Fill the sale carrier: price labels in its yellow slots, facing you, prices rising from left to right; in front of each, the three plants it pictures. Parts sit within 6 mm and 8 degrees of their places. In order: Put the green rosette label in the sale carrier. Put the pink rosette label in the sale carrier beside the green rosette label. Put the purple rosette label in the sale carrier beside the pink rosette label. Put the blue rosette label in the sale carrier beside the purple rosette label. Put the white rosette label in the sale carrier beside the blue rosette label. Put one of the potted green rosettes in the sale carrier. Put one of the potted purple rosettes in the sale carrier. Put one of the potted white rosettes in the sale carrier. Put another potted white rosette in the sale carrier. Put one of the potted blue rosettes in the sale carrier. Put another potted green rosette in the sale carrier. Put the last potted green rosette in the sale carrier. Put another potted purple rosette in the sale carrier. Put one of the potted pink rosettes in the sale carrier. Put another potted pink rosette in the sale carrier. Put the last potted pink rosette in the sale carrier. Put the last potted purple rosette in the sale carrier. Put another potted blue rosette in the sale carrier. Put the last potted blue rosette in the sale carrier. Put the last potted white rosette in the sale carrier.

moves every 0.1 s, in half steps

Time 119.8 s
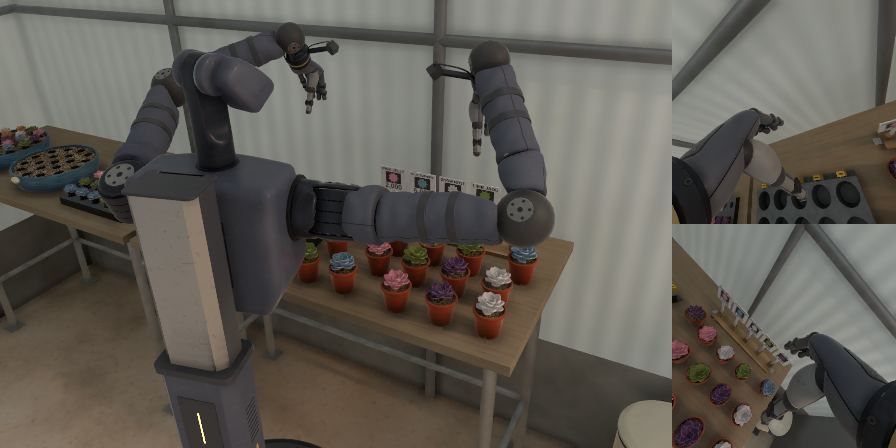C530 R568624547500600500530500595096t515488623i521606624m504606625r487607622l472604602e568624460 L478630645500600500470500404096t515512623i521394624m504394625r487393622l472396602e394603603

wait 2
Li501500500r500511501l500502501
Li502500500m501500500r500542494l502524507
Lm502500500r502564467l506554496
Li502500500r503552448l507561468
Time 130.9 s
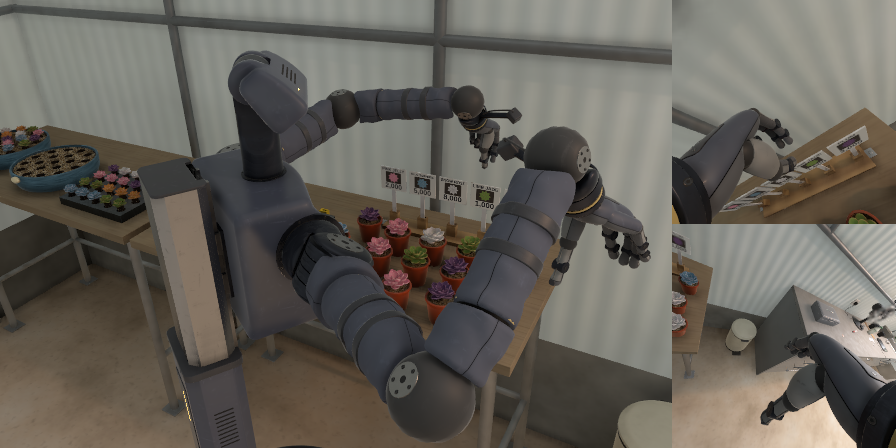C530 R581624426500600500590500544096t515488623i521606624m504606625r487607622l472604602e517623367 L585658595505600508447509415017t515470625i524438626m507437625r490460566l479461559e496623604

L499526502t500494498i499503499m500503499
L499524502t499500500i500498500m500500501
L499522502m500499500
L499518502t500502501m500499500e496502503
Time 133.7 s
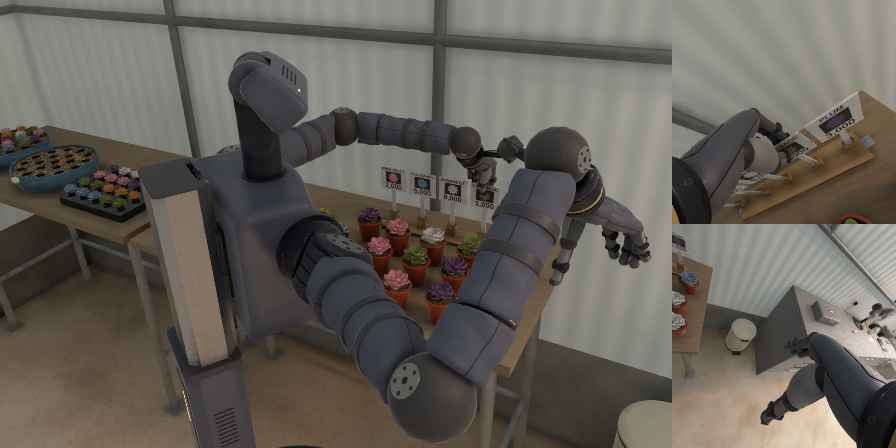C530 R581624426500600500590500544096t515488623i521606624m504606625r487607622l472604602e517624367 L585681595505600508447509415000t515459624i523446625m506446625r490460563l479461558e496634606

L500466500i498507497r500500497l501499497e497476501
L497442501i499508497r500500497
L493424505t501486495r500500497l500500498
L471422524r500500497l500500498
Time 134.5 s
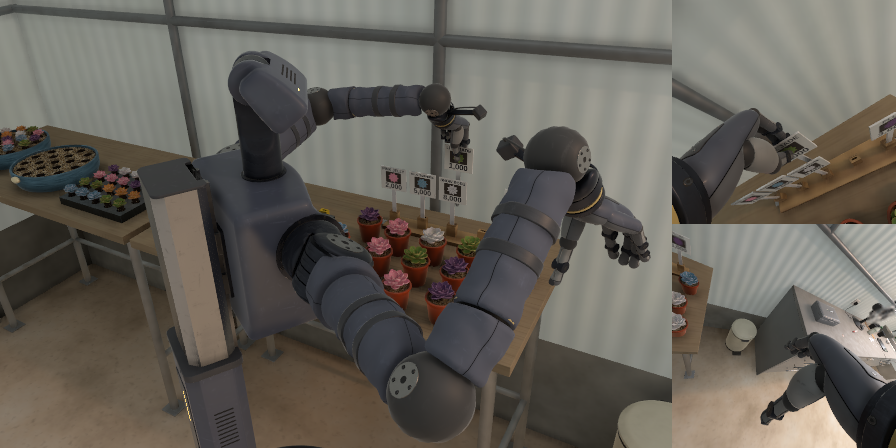C530 R581624426500600500590500544096t515488623i521606624m504606625r487607622l472604602e517624367 L567658609505600508447510415000t515459624i524447625m506446625r491460558l479460552e480624616

L410498561r499499499l500499499e405506545
L410500561e405504536
L410500561
L410500561r500499499l500499499
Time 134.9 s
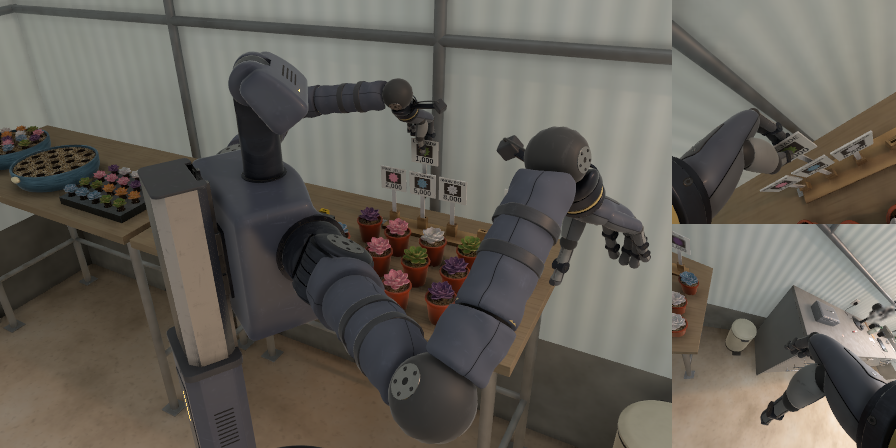C530 R581624426500600500590500544096t515488623i521606624m504606625r487607622l472604602e517624367 L547658622505600508447510416000t515459624i524447625m506446625r490459557l478459552e458625625

L410500561
L410500561
L410500561499498502500
L410500561
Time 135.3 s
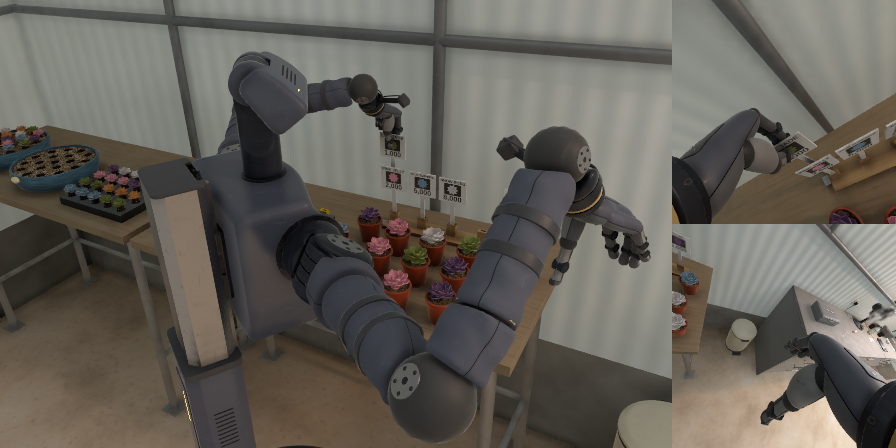C530 R581624426500600500590500544096t515488623i521606624m504606625r487607622l472604602e517624367 L526658636505600508448509415000t515459624i524447625m506446625r490458556l478458551e436629627

L409500563499500502500
L409500563
L410500561
L409500558
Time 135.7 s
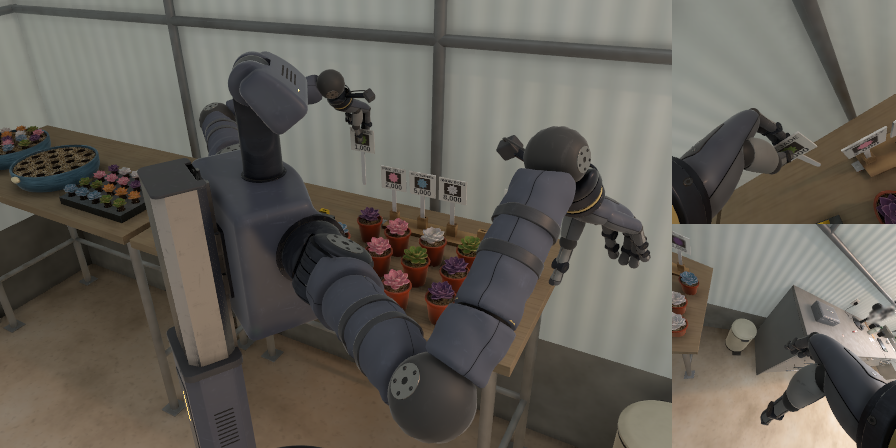C530 R581624426500600500590500544096t515488623i521606624m504606625r487607622l472604602e517624367 L506658650505600507448509415000t515459624i524447625m506446625r490458556l478458551e415632623

L410498561
L410500561
L409500563499500502500
Re500498500 L409500563e446516469
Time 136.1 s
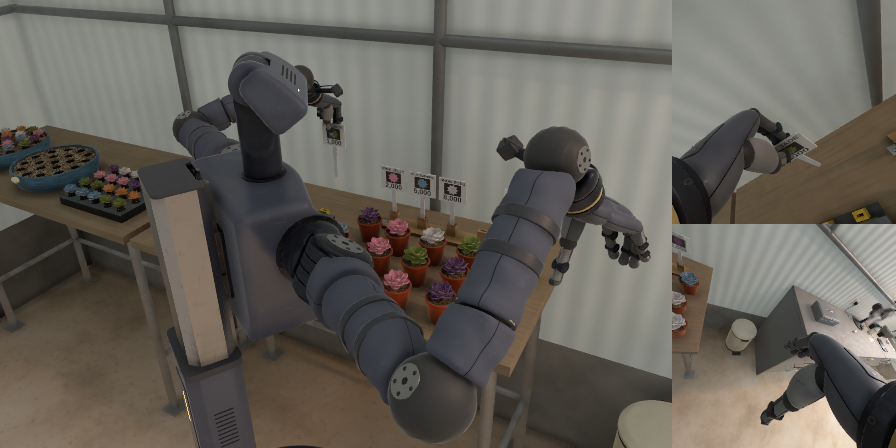C530 R581624426500600500590500544096t515488623i521606624m504606625r487607622l472604602e517624367 L486658664504600507448508415000t515459624i524447625m506446625r490458556l478458551e398634616

L410500561e454516471
L411500559e460514472
L408500560e468512475
L410500561
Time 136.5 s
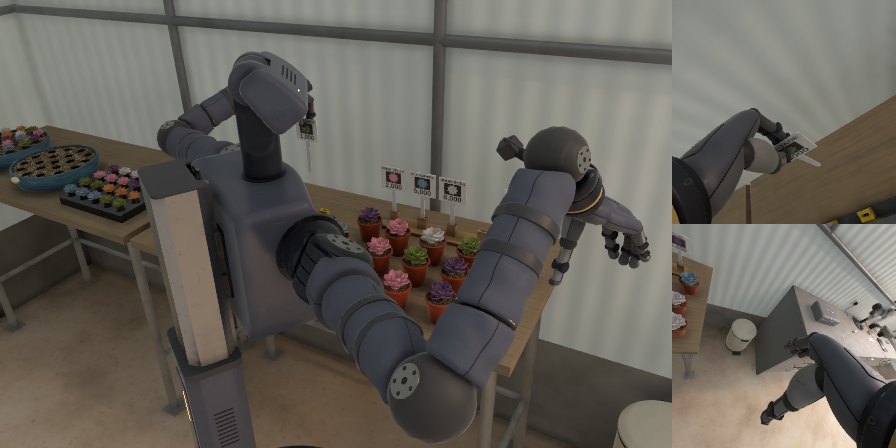C530 R581624426500600500590500544096t515488623i521606624m504606625r487607622l472604602e517624367 L466658677504600507448508415000t515459624i524447625m506446625r490458556l478458551e389638610

L410500561500500500500
L410500561
L408500560
L408500555
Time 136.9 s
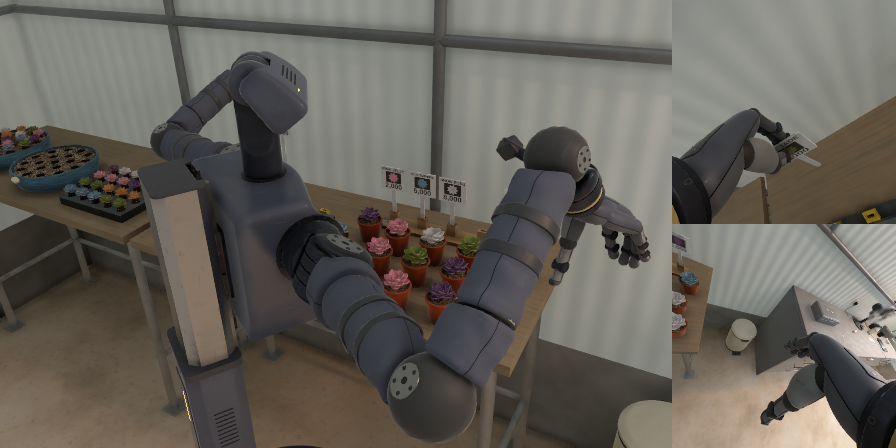C530 R581624426500600500590500544096t515488623i521606624m504606625r487607622l472604602e517624367 L445658691504600506448508415000t515459624i524447625m506446625r490458556l478458551e386638607

L406502552499500502500e502506501
L404508547e502508501
L404518542e500506500
L410532534
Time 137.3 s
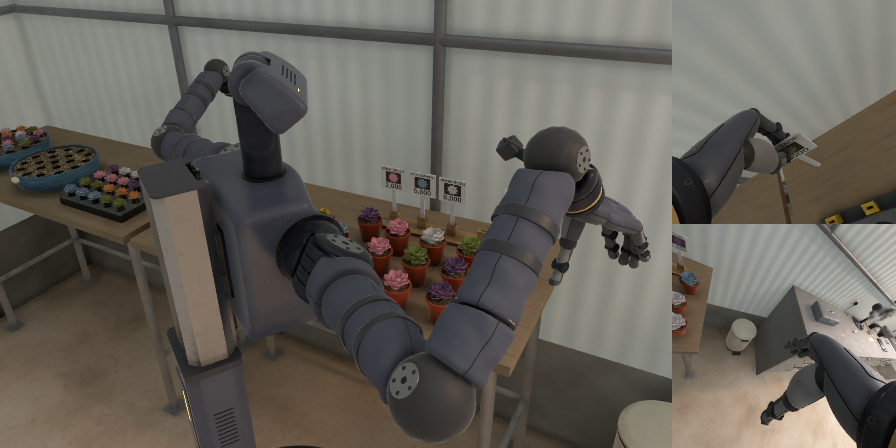C530 R581624426500600500590500544096t515488623i521606624m504606625r487607622l472604602e517624367 L424661701504600506447507415000t515459624i524447625m506446625r490458556l478458551e386639607

L424542523
L454542511
L482534505
L497518501
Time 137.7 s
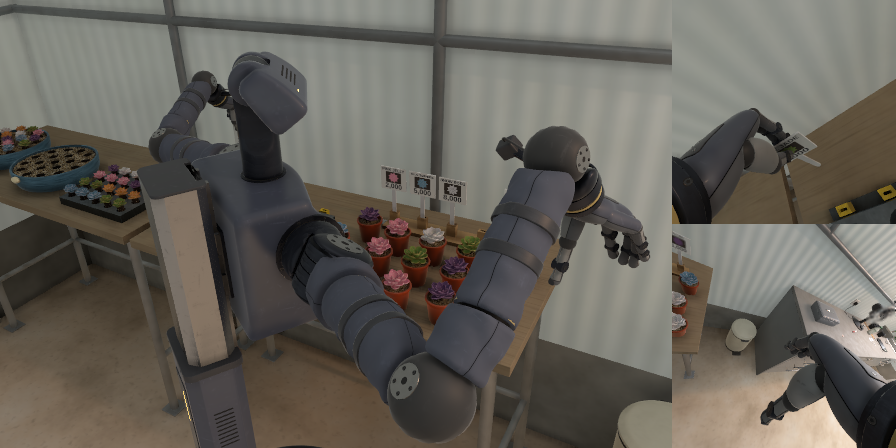C530 R581624426500600500590500544096t515488623i521606624m504606625r487607622l472604602e517624367 L415670703504600506447507415000t515459624i524447625m506446625r490458556l478458551e385641606

hold
L503500499
hold
hold
L499502497t502486495i497508497r500499499
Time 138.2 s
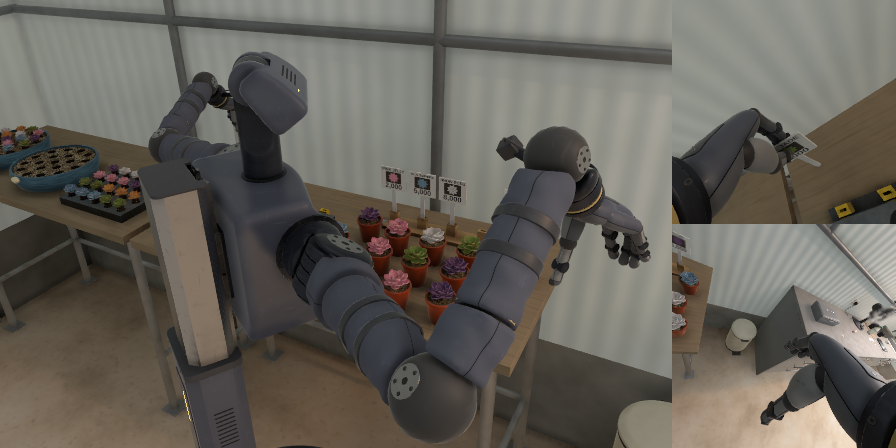C530 R581624426500600500590500544096t515488623i521606624m504606625r487607622l472604602e517624367 L416670703503600506447507415000t515459624i524447625m506446625r490458556l478458551e384641605

L498506495
L497508496
L498508499
L500508500
